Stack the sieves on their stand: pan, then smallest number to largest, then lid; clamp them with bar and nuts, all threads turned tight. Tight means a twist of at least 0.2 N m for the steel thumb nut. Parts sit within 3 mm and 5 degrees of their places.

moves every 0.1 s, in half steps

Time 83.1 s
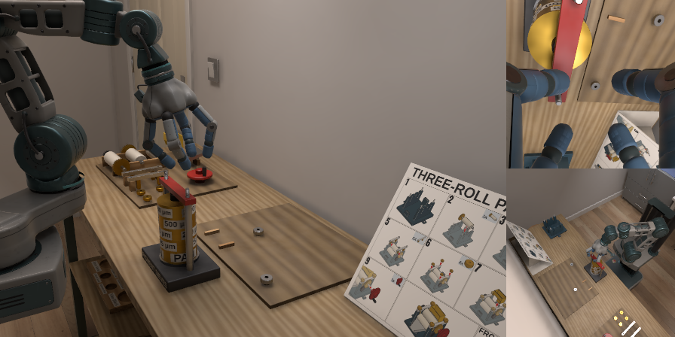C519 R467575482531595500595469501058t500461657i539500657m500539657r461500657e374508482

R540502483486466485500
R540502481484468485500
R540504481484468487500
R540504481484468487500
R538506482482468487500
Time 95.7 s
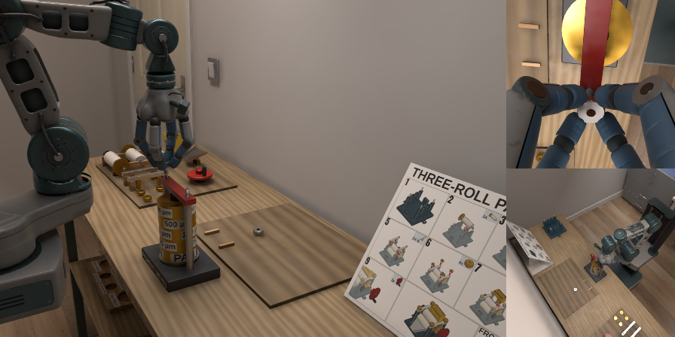C519 R451582498500600500401500516019t500482658i519500657m500520658r480500657e384507473

Ri483502492m501481490r515502493
Ri483502492m501481490r515502493
R500506500i483502492m501481490r515502493
R500514498i483502492m501481490r515502493
R500516498i483502491m501481490r515502493
R500512500i483502491m501481490r515502493
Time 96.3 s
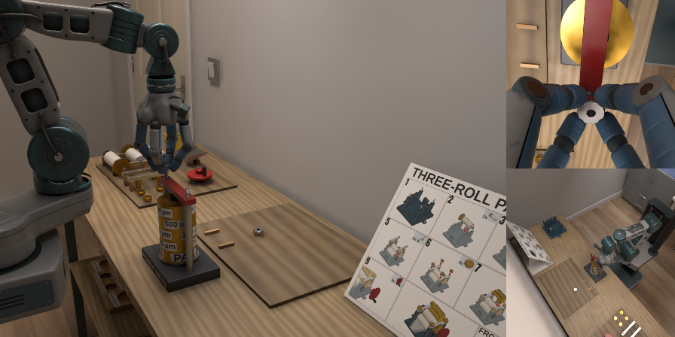C519 R451584497500600500401500516019t500482658i519500658m500520658r480500657e384507473

R500510500i482502490m501479489r516502492
Rt500513494i480502490m501477488r518502491
Rt500515493i478502488m501475486r520502489
Ri478502487m501474485r521502488
Ri478502487m501474485r521502488
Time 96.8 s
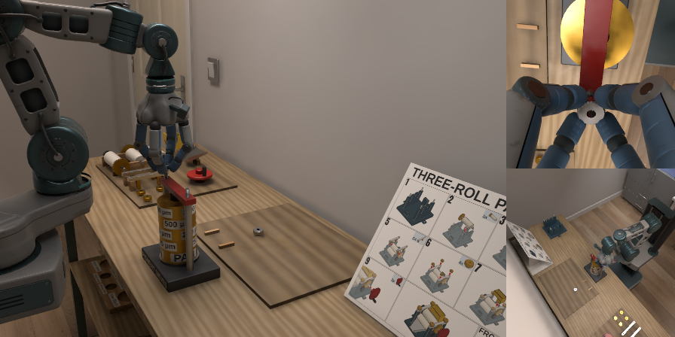C519 R451584497500600500401500516019t500482658i518500657m500520658r480500657e384507473

R500502500i477502488m501474486r521502489e499498508
R500496500i478502488m501474486r521502489
R500490500i478502488m501474486r521502489
R500486500t500513494i480502490m501478488r518502491
Rt500511495i484502492m502481490r514502493
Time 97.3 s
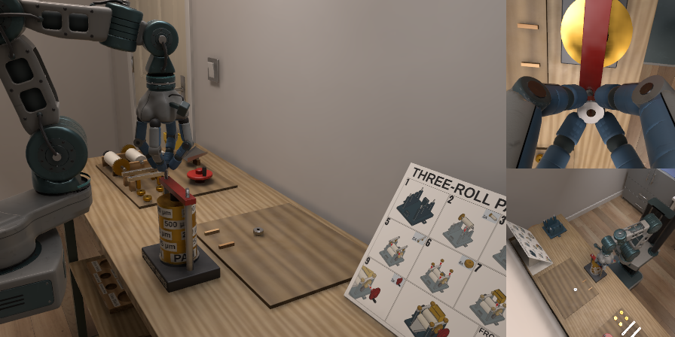C519 R451582497500600500401500516019t500482658i519500657m500520658r480500657e384507474

Ri484502492m502481490r514502493
Ri483502491m502481490r514502493
Ri483502491m502481490r515502493
Ri483502491m502481490r515502493
R502506500i483502491m502481490r515502493
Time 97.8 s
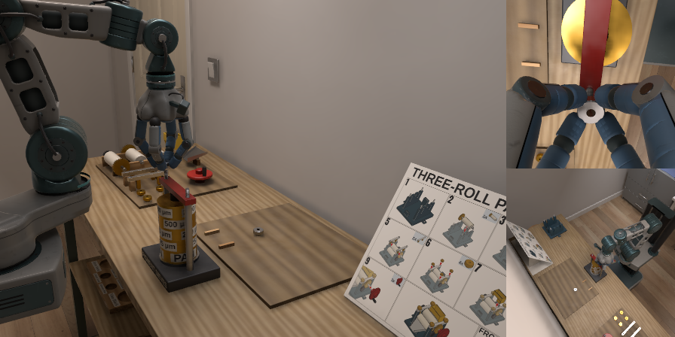C519 R451582498500600500401500516019t500482658i519500657m500520658r480500657e384507474

R502514498i483502491m502481490r515502493
R502516498i483502492m502481490r515502493
R500512500i483502492m502481490r515502493
R500506500i483502492m502481490r515502493
Ri483502491m502481490r515502493
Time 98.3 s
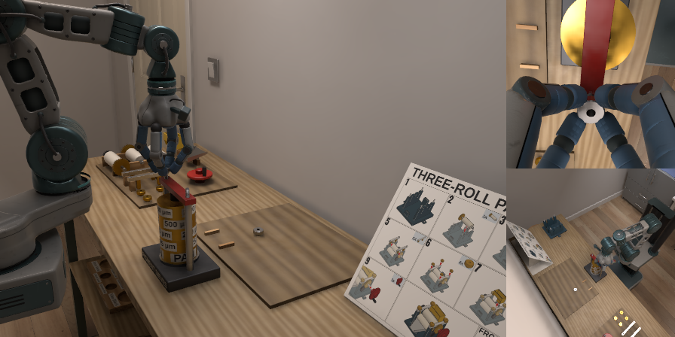C519 R452585497500600500401500516019t500482658i519500658m500520658r480500657e385506474

Ri483502491m502481490r515502493
Ri483502491m502481490r515502493
R500500500i483502491m502481490r515502493
R500506500i483502491m502481490r515502493
R500510500i483502491m502481490r515502493
R500510500i483502491m502481490r515502493
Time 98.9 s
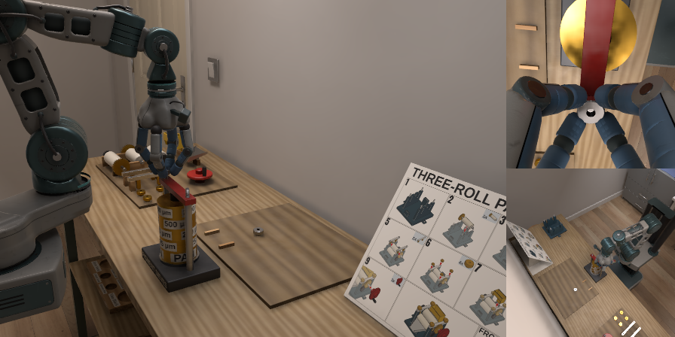C519 R452586497500600500401500516019t500482658i519500658m500520658r480500657e385506474

R500508500500506500500i483502491m502481490r515502493
R500504500500544500500i483502491m502481490r515502493
R498502500500584500500i483502491m502481490r515502492
R498502500500604500500i482502491m502480490r516502492
R498500500500608500500t500514493i480502489m502478488r518502490
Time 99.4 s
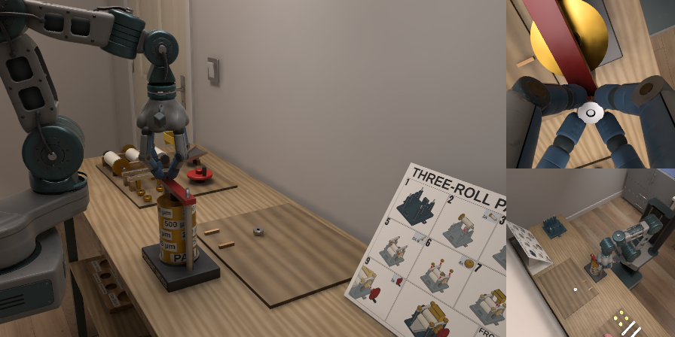C519 R452587497500600500428500569019t500482658i519500658m500520658r480500657e384506477

R498500500500610500500t500515493i478502488m502476487r520502489
R500502500500610500500t500516492i477502487m502475486r521502488
R500500500500608500500i477502487m502475486r521502488
R500500500500608500500i477502487m501475486r521502488
R500500500500608502500i477502487m502475486r521502489
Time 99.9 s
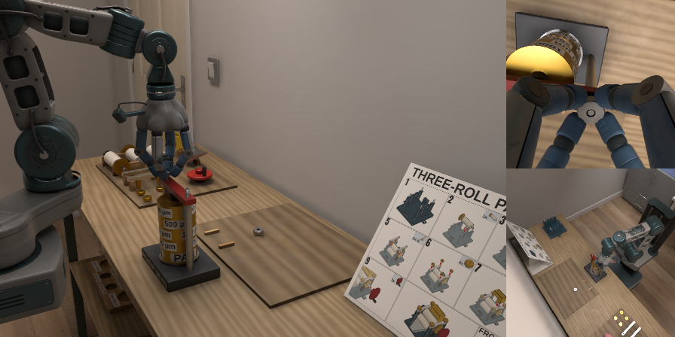C519 R451587497500600500520500598019t500482658i518500657m500520658r480500657e383505480

R500500500500608502500i477502487m502475486r521502489
R500500500500608500500i477502487m502475486r521502489
R500500500500608500500i477502487m502475486r521502489
R500500500500610500500i477502487m502475486r521502489
R500500500500610500500i477502487m502475486r521502489
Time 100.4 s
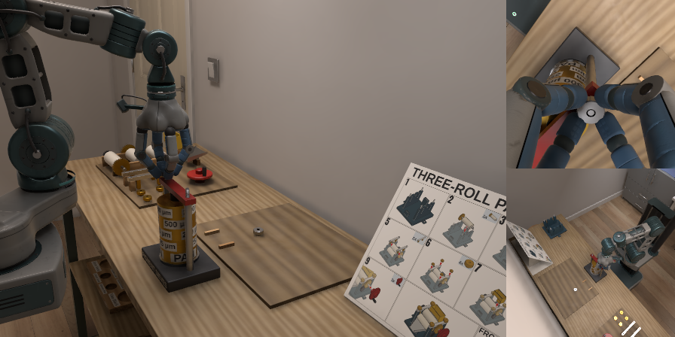C519 R451587498500600500593500537019t500482658i519500657m500520658r480500657e383505482

R500500500500608500500i477502487m502475486r521502489
R500502500500608500500i477502487m502475486r521502489
R498502498500608500500i477502487m502475486r521502489
R498500498500608500500i477502487m502475486r521502489
R498500500500610500500i477502487m502475486r521502489
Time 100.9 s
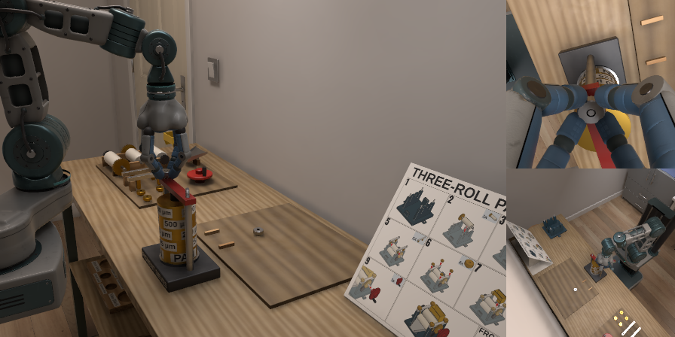C519 R451587498500600500587500451019t500482658i519500658m500520658r480500657e383504483

R498502498500610500500i477502487m502475486r521502489
R498502498500608500500i477502487m502475486r521502489
R498500498500608502500i477502486m502475486r521502489
R498500498500610502500i477502486m502475486r521502489
R498502500500610500500i477502487m502475486r521502489
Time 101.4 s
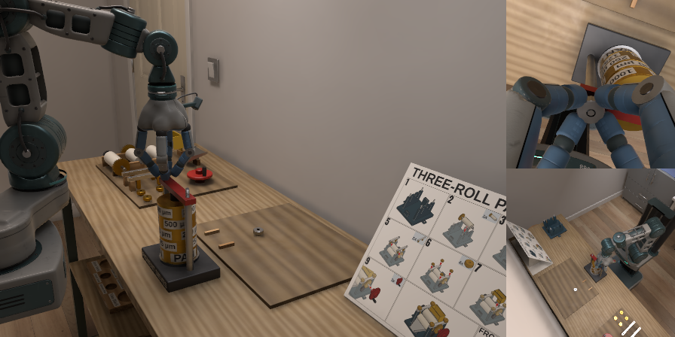C519 R452587498500600500505500400019t500482658i519500657m500520658r480500657e383504484

R498500500500608500500i477502487m502475486r521502489
R498500500500608500500i477502487m502475486r521502489
R498502500500608500500i477502487m502475486r521502489
R498500500500602500500i477502487m502475486r521502489
R498500500500564500500i477502487m502475486r521502489
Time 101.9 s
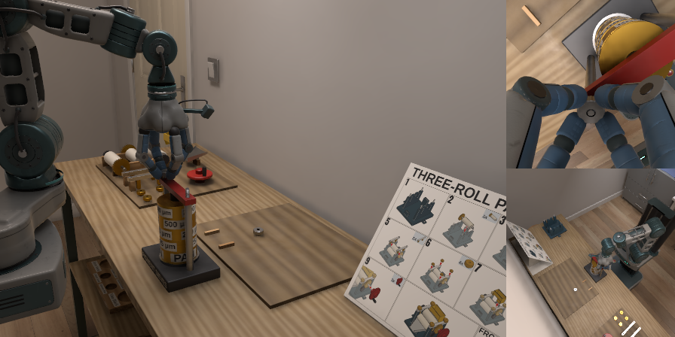C519 R452587498500600500416500445019t500482658i519500657m500520658r480500657e383504485

R498502500500524500500i477501487m502475486r521502489
Ri477501487m502475486r521502489
Ri477501487m502475486r521501489
Rt500512494i482501491m501481490r516501492
R498500500500496502500t500504498i494500497m501493497r506500497
R498500500500484502500t500499500i501500500m500501500r499500500
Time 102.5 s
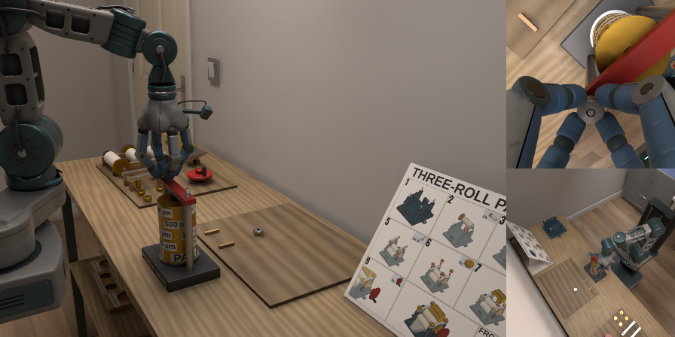C519 R452587498500600500415500447020t500481658i519500658m500520658r480500657e383504485

R498500500500448500500t500497500i503500500m500503500r497500500
R498500500500412500500t500495500i505500500m500505500r495500500
R498498500500394500500t500491499i508500499m500508499r491500500
R500498500500390500500t500492498i507500499m500505499r494500500e497500504
R500498500500390500500t500496500i503500500r498500501
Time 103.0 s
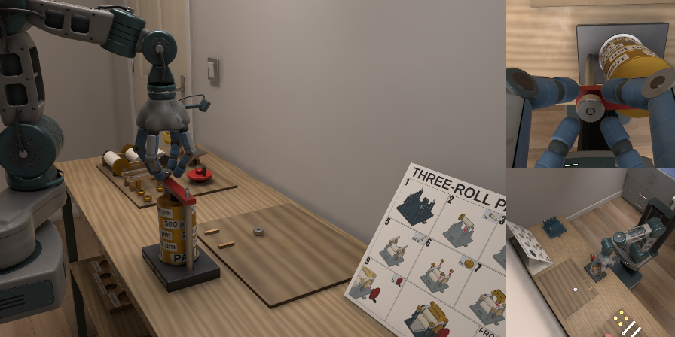C519 R451587498500600500482500402037t500471657i528500657m500528657r472500657e383504484

R498500500500390500500t500501500r501500500
R500500498500390500500
R502500498500390500500t500501500
R500498500500390500500
R500500500500390500500
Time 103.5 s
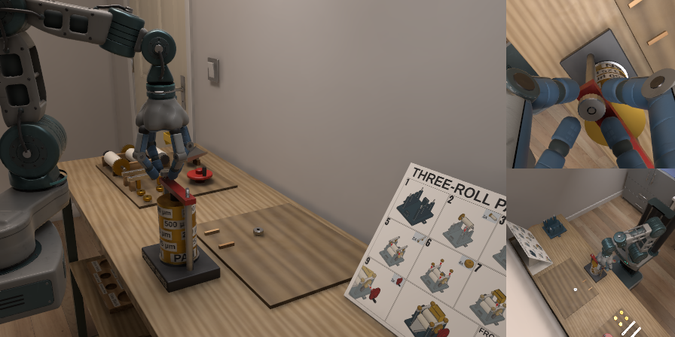C519 R451587497500600500574500433036t500473657i527500658m500528657r473500657e382504484

R500500500500390502500
R500500500500390502500
R500500500500390500500
R500500500500390500500e500500500
R500500500500390500500
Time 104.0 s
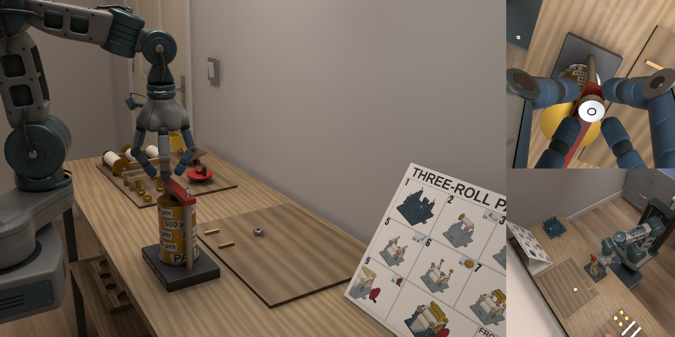C519 R451587497500600500599500517036t500473658i527500658m500528657r473500657e383505483

R500500500500390500500
R502500498500390500500
R500500500500390500500
R500500500500390500500
R500498500500390500500
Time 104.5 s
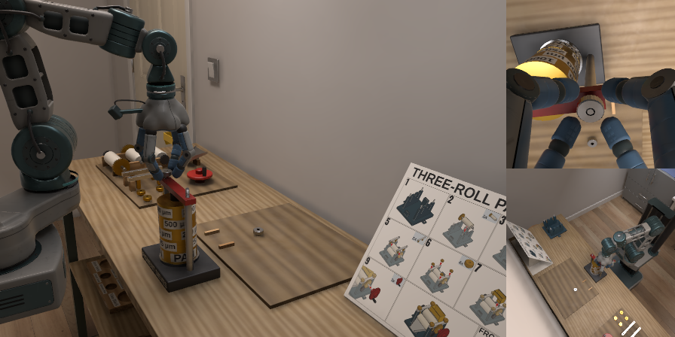C519 R451587497500600500528500596036t500473658i527500658m500528657r473500657e383505481

R500500500500390500500e503500496
R500500500500390500500
R500498500500390500500
R500498500500390500500
R500502500500390500500
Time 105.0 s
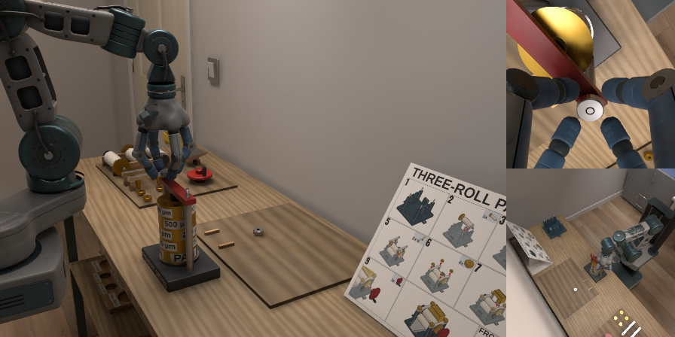C519 R451587498500600500433500575036t500473658i527500658m500528657r473500657e384505478

R500502500500390500500
R500502500500390500500e502504486
R500502500500398500500
R500500500500436498500
R500500498500476500500
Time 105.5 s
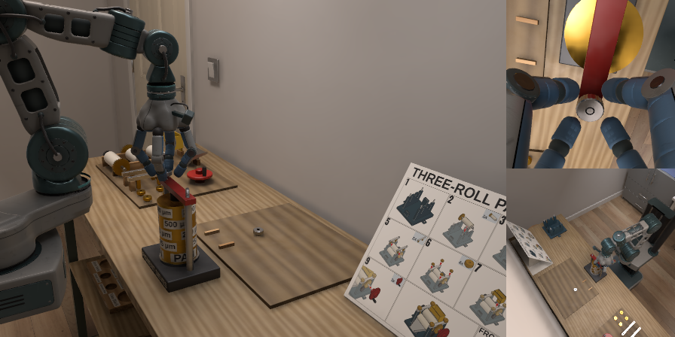C519 R451587497500600500400500505036t500473658i527500658m500528657r473500657e385507474

R500500498500496500500
hold
Rt500505500i495500500m500496500r504500500
R500500500500502500500
Rt500505500i495500500r504500500
R500500500500504500500t500505500i495500500m500496500r504500500
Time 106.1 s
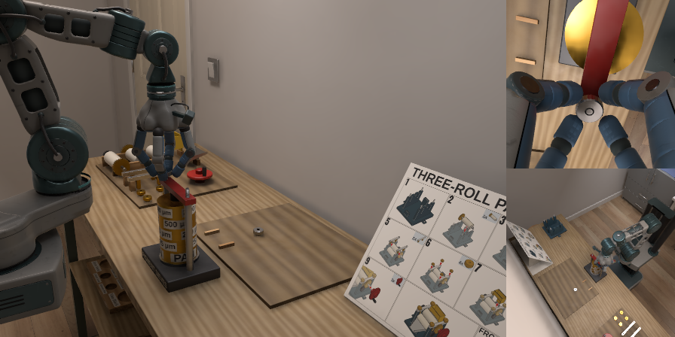C519 R451587497500600500400500505028t500477658i523500658m500524657r476500657e385507474

R500500500500514500500t500505500i495500500m500496500r504500500
R500500500500550500500t500500499i495500500r504500501
R500500500500590500500t500499499i499500499m500496500r499500500
R500500500500608500500t500505498i495500498m500497499r504500498
R500500500500612500500t500512496i485500493m500488495r514500493
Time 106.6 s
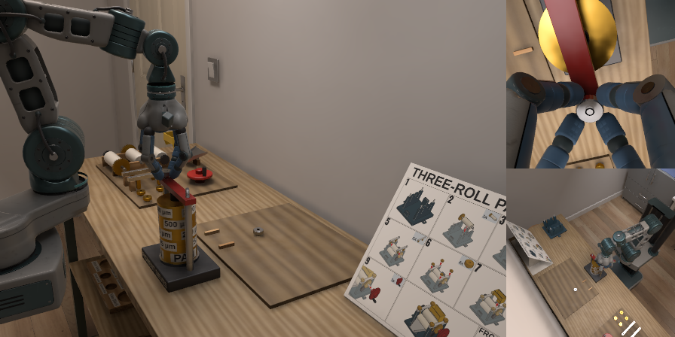C519 R451587497500600500413500548024t500478657i521500658m500521657r478500658e384506476

R500500500500612500500t500517492i476500487m500479488r524500487
R500500500500612500500t500517491i474500485m500476486r526500486e497494520
R500500500500612500500r525500486
R500500500500612500500t500516492
R500500500500612500500
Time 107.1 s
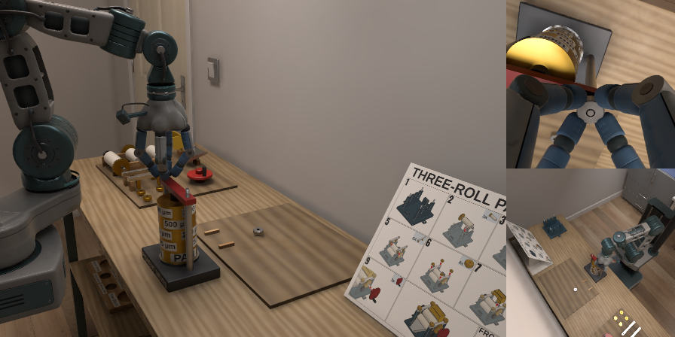C519 R451588497500600500506500600019t500482657i518500657m500520657r480500657e383505480

R500500500500612500500
R500500500500612500500
R500500498500612500500
R500500498500612500500
R500500498500614500500
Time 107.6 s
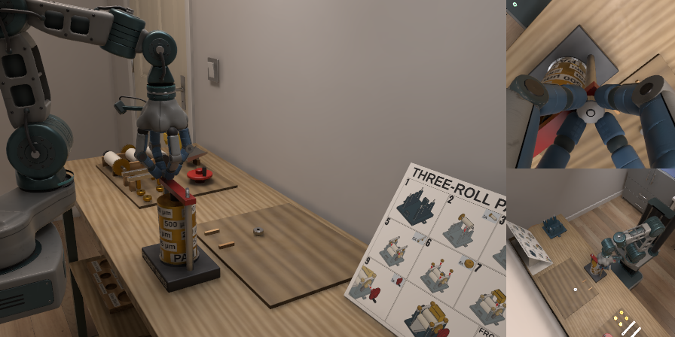C519 R451588498500600500584500555019t500482657i519500657m500520657r480500657e383504482

R500500498500614500500
R500500498500612500500
R500500498500612500500
R500500498500612500500
R500500498500612500500
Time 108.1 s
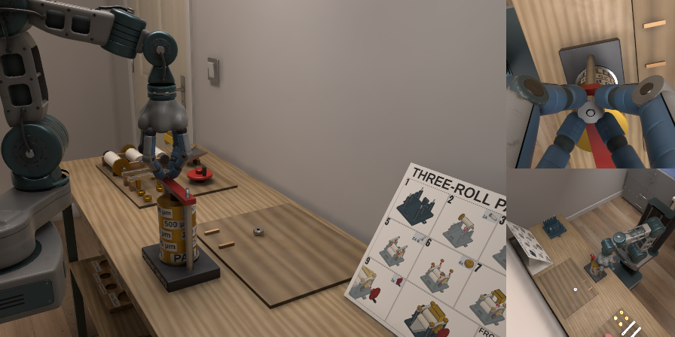C519 R452588498500600500585500447019t500482657i519500657m500520657r480500657e383504484

R500500498500612500500
R498500498500612500500
R498500498500612500500
R498500498500612500500
R498500498500614500500
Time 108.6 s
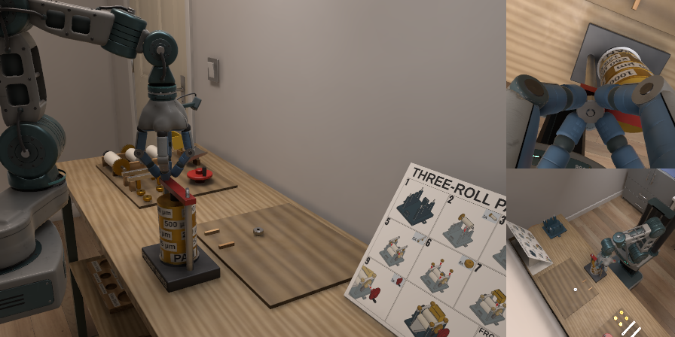C519 R452588498500600500509500400019t500482657i519500657m500520657r480500657e383504484

R498500498500614500500
R498500498500612500500
R498500498500612500500
R498500498500604500500
R498500500500566500500
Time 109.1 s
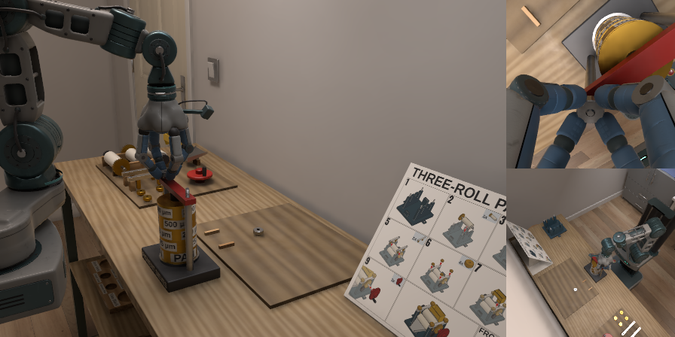C519 R452588497500600500415501448019t500481657i518500657m500520657r480500657e383504485

R498500500500526502500
Rt500515493m500476486
hold
R498498500500498500500t500511495i481500490m500482490r519500490
R498500500500494500500t500504498i493500497m500494497r507500497
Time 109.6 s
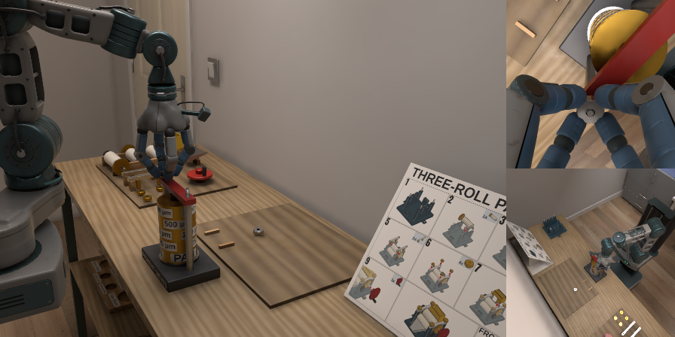C519 R452588497500600500409500458019t500481657i519500657m500520657r480500657e383504485

R498500500500484500500t500499500i501500500m500501500r499500500
R498498500500448500500t500497500i503500500m500503500r497500500
R498498500500410500500t500496500i505500500m500505500r495500500
R500498500500392500500t500494499i507500499m500507500r493500499
R500498500500388500500t500494499i506500499m500505500r495500500
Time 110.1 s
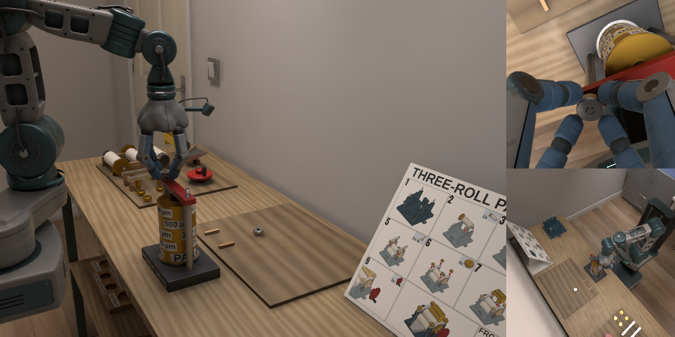C519 R451587497500600500446500416029t500476657i524500658m500525657r475500657e383504484

R500498498500388500500t500496500i504500500r498500500e499500504
R500500498500388500500t500499501
R500500500500388500500m500500501
R502500500500388500500i499500500
R502500500500388500500i499500500
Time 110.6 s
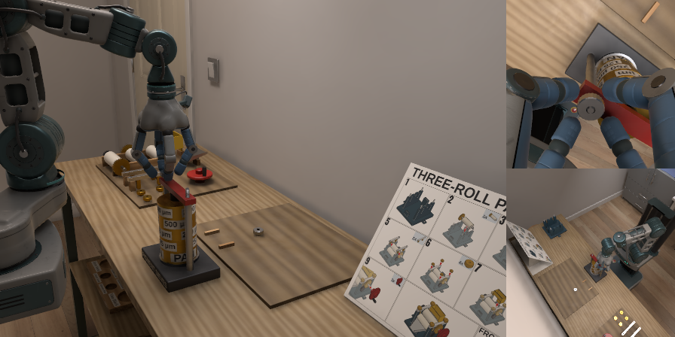C519 R452587497500600500544500410036t500472658i528500657m500528658r473500657e383504484

R500500500500388500500
R500500500500388500500
R500500500500388500500
R500500500500388500500
R500500500500388500500
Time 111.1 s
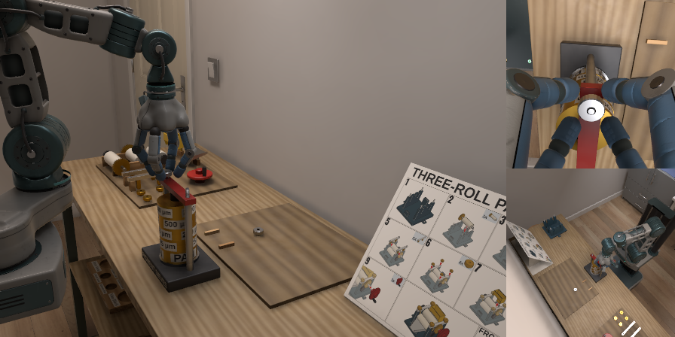C519 R451587498500600500598500482035t500473658i527500657m500527658r473500657e383504483

R500500500500388500500e502500500
R500500498500388500500
R500500500500388500500
R502500500500388500500
R500500500498388500500
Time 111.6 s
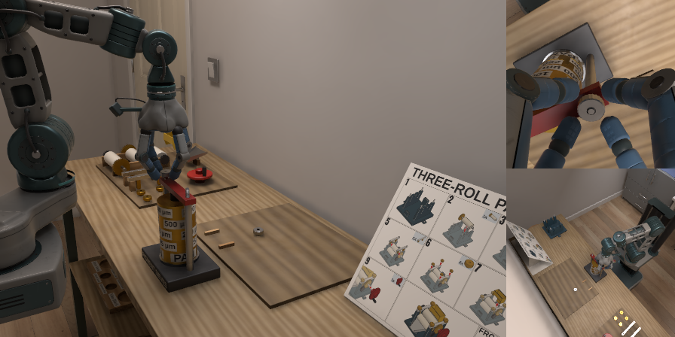C519 R452587497500600501558499581035t500473658i527500657m500527658r473500657e383505482

R498500500498388500500
R500500500500388500500
R502500498500388500500e503502494
R500498500500388500500
R498500502500388500500
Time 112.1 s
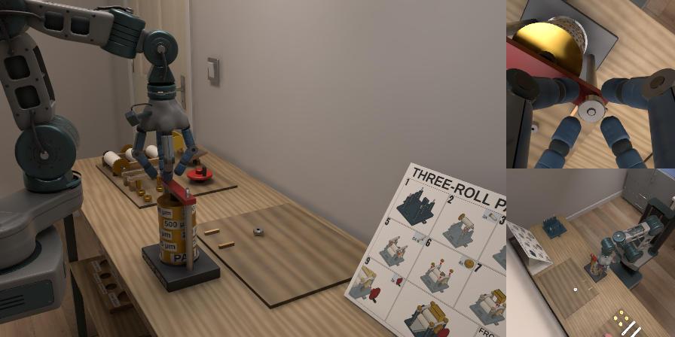C519 R451587497500600500460500592035t500473658i527500657m500527658r473500657e383505479

R500502500500388500500
R502502498500388500500
R500500500500388500500e504502487
R498502500500396500500
R500502500500434500500
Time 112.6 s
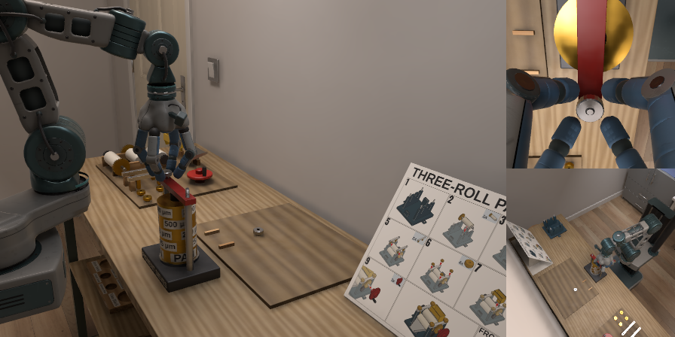C519 R451588498500600500401500515035t500473658i527500657m500527658r473500657e385506475

hold
R500500498
hold
R500500500500500500500t500505500i495500500m500494500r504500501
R500500500
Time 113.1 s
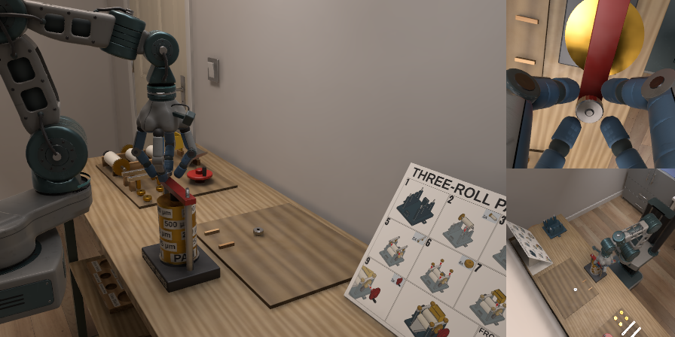C519 R451588497500600500400500504034t500474658i526500657m500526658r474500657e385506475

R500500500500502500500t500506500i495500500m500494500r504500500
R500500500500506500500t500506500i495500500m500494500r506500500
R500500500500514500500t500506500i495500500m500494500r506500500
R500500500500550500500t500500499i495500500m500499500
R500500500500588500500t500505498i495500498m500493497r505500498
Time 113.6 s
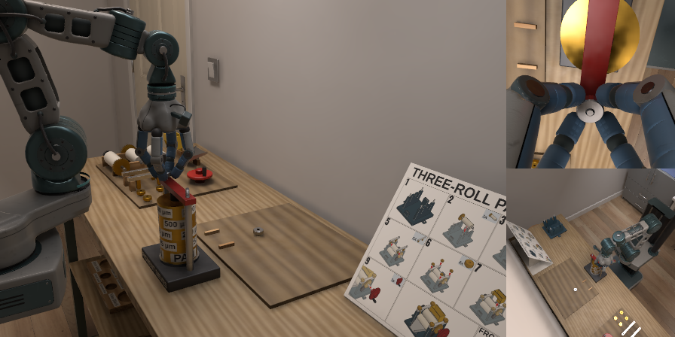C519 R452588497500600500402500521022t500479659i520500658m500521659r479500659e385506475

R500500500500608500500t500511495i486500493m500483492r515500492
R500500500500612500500t500517492i478500487m500475486r524500486
R500500500500612500500t500518490i475500485m500473484r526500484
R500500500500612500500r525500485
R500498500500612500500t500517491i476500486e497496520
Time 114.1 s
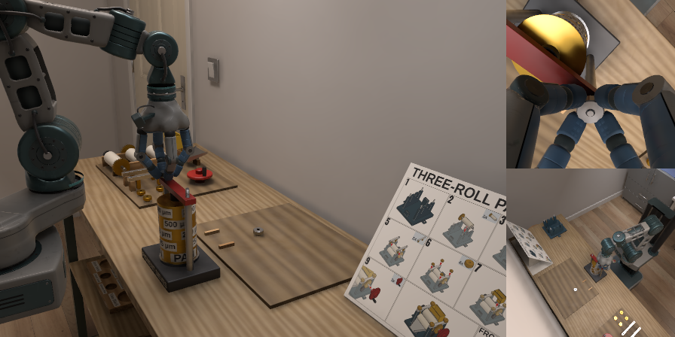C519 R451588497500600500466500594019t500481657i519500657m500519658r481500657e384505479

R500498500500612500500
R500498500500612500500
R500500500500612500500
R500500500500612500500
R500498498500612502500
